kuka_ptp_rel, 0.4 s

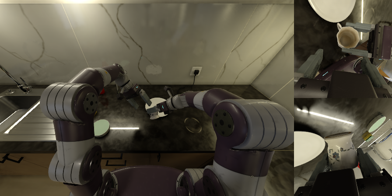R joints 1 -7 27 111 -114 -51 -83, 416 -34 975, 27 71 -65, -67 62 40, 66. L joints -5 16 4 91 -144 -83 153, 405 26 1028, -22 -56 -80, -32 -73 60, 94. Torso joints 556. Base. Head 0 43. Camera 24 0 1437, 73 0 -68, 0 -100 0

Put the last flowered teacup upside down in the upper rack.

R: PTP_REL {A1 -2.16, A2 -0.80, A3 -0.29, A4 1.05, A5 -1.20, A6 -2.04, A7 0.83}
R: GRIP(55.7)
L: PTP_REL {A1 -0.62, A2 0.65, A3 -0.33, A4 -0.96, A5 -1.07, A6 -0.78, A7 1.27}
